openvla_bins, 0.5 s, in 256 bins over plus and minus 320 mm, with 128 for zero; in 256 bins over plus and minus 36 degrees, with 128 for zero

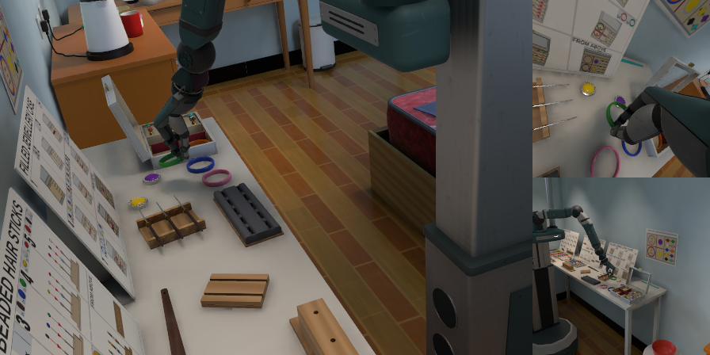R -184 -52 1268, 26 88 39, -83 0 56, 0, tips 15 39 124, 16 54 126, 6 45 63. Base. Camera 615, -14 -87 -47

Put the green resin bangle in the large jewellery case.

128 128 129 128 128 128 0 128 128 128 128 128 128 128 128 128 128 128 128
